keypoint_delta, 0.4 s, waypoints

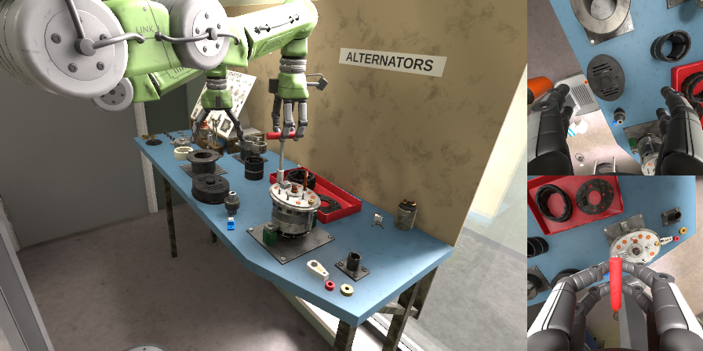R 69 231 722, 0 100 -1, 29 -1 -96, 10, tips 18 -12 145, 18 14 145, -18 14 146, -18 -12 146. L -133 307 909, 0 100 0, 96 0 26, 126, tips 18 73 147, 18 -74 147, -18 -74 147, -18 74 147. Base. Camera 500, 2 43 90, 100 -4 0

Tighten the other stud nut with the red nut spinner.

R500507500501500496498500504t500499500i500501501m500501501r500499501 L500500500t500500500i500500500m500500501r500500500 B500500500
